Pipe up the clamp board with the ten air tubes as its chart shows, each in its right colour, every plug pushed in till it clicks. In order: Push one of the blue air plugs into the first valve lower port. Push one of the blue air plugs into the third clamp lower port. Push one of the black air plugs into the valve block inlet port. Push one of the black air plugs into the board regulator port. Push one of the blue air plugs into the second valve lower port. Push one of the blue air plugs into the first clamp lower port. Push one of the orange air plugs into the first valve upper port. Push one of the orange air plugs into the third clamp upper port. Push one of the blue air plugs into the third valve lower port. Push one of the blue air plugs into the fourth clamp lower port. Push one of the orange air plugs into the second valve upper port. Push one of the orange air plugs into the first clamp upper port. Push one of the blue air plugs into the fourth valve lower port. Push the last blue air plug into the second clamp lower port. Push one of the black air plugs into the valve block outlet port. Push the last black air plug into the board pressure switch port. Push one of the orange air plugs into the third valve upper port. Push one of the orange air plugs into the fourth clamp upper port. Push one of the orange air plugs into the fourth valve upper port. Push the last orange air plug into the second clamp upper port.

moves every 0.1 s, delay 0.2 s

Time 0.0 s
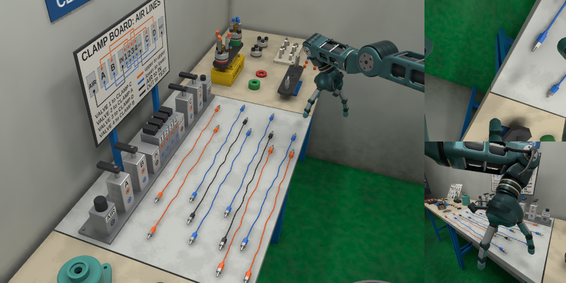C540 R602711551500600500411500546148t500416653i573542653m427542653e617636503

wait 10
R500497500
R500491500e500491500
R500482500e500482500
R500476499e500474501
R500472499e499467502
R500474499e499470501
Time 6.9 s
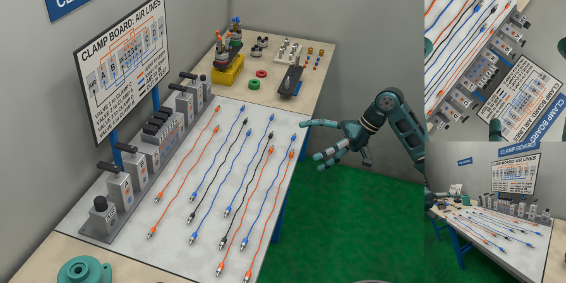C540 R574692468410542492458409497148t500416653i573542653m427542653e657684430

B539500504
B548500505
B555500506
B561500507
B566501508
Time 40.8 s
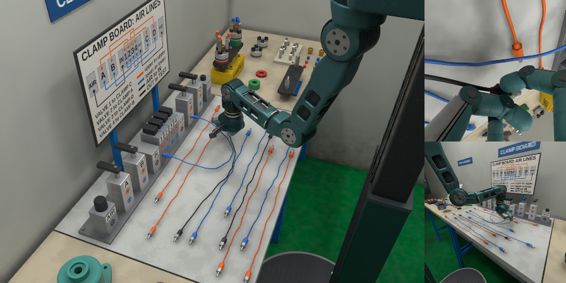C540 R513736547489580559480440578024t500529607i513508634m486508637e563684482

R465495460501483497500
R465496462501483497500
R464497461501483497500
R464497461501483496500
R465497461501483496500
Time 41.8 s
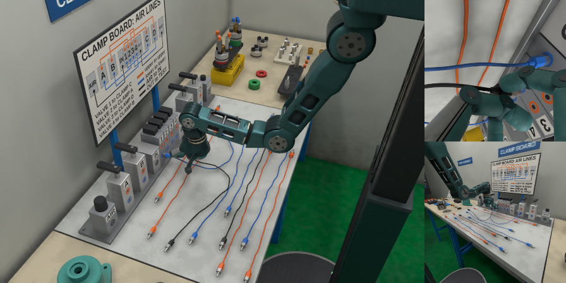C540 R475732506465581547432444546024t500529607i513508634m486508637e548681473

R480504481498484493500
R487506489498487493500
R493506495498491494500
R497506499498496495500
R499505501498499496500
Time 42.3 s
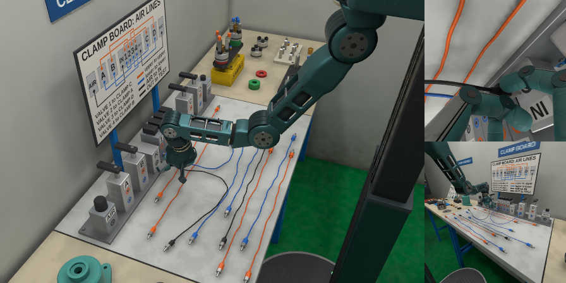C540 R464735495465586536415454526024t500530607i513508634m486508637e536675471

hold
hold
hold
R499499501500498501500
R497499503500495501500
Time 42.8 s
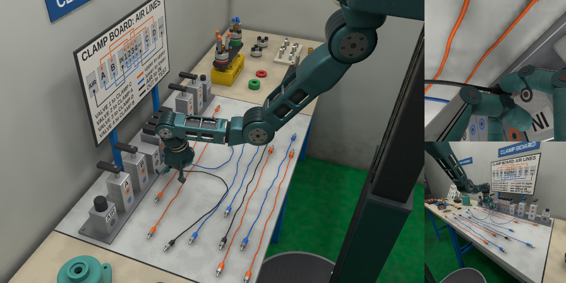C540 R464737495468589533412459525024t500529607i513508634m486508637e532673472

R495499503
R494499503
R493500502
R493500503
R492500503
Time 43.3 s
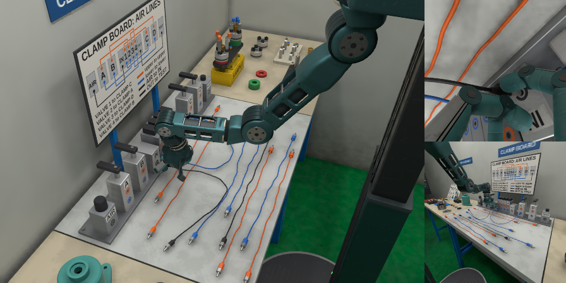C540 R462736497465588532412458521024t500530607i513508634m486508637e531672473

R491499503
R489499504
R488499505
R487498505
R487498504
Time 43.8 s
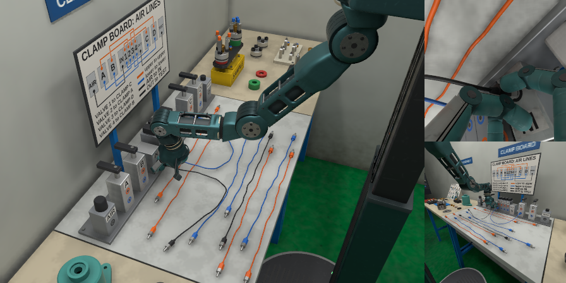C540 R459737498466589532411459521024t500529607i513508634m487508636e527669474

R488498504t500499497
R491498503
R497498500
R501498498
R504499498t500500501
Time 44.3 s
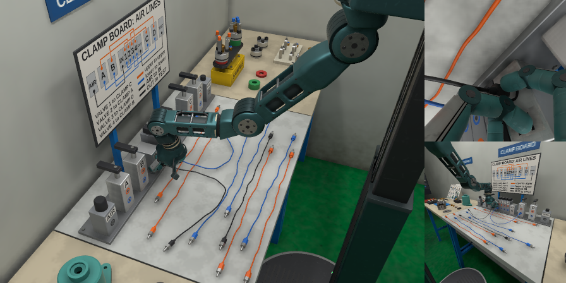C540 R457737498466589532412458522023t500529604i514508635m487507635e525667474

R505499497500499500500t500501502
hold
hold
R504500498
hold
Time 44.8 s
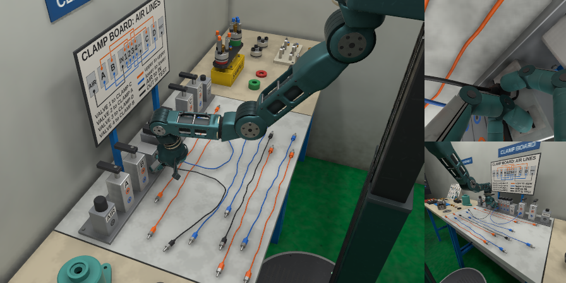C540 R458736498465588532412458521024t500529606i514508635m487508636e527669474

Rt500499499i494496496m506496496
R505498497t500500499i498499499m502499499
R506495496500500501500t500500501i501500500m499500500
R507491493499497502500t500499502i501501500
R507488489499494504500t500498502i502501500m499501499
R506491484499490505500t500497502i502501500m499501499
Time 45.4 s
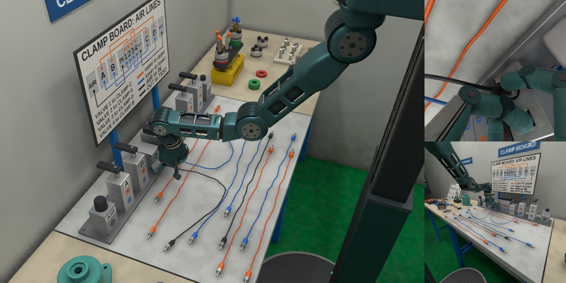C540 R459736498465588532412457521025t500529605i514508636m485508638e529670473

R505495479499486506500t500485513i505503500m495503500
R504497474498483505500t500466523i510506501m491505500
R505497471498482504500t500464522
R505498467498482503500t500469516i505503501m496503500
R506499465498482502500t500482508i501500500m499500500
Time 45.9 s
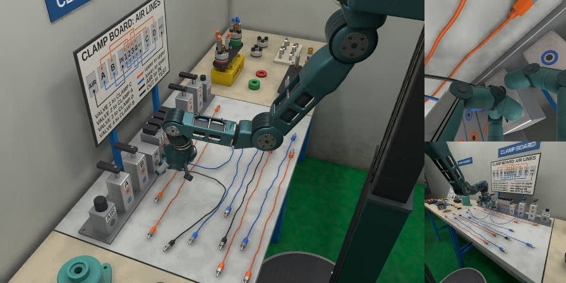C540 R461731488452585521413450504022t500514619i519511636m481511637e539677470

R506499462498482501500t500488505i498499500m502499500
R506498460498482501500i497498500m504498500
R506499460498483501500t500496501i496498500
R506499460497483500500i496498500
R506499459497482499500
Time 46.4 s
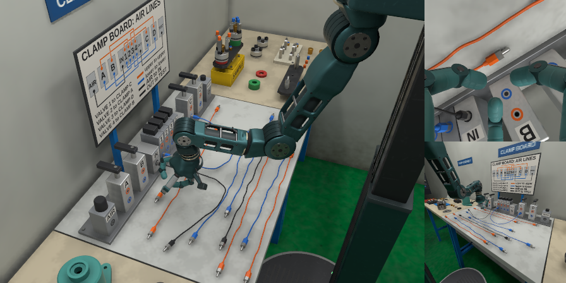C540 R464730468445584500418447477031t500480636i523513637m478513637e547681465

R506499459497482499500
R506499461498482499500
R507499462497482498500
R506500464497482498500
R506501467497483498500
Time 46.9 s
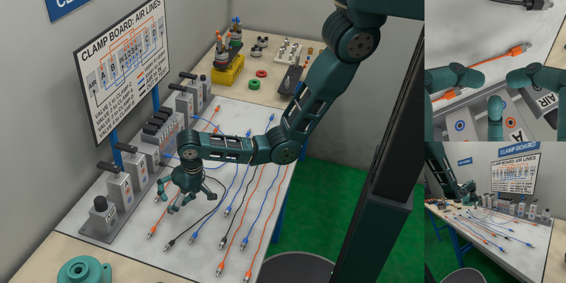C540 R467730446450584480429446455028t500478637i519511637m481511637e548681461

R505502472497483498500
R503504476496483499500
R501508483496486500500
R501510490496491500500
R501507496498495500500
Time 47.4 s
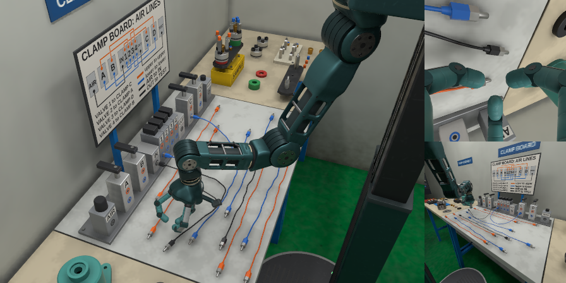C540 R471731429462584461445445437028t500478637i519511637m481511637e546680457

hold
R500500500
hold
Rt500506505
Rt500507507
Rt500512501
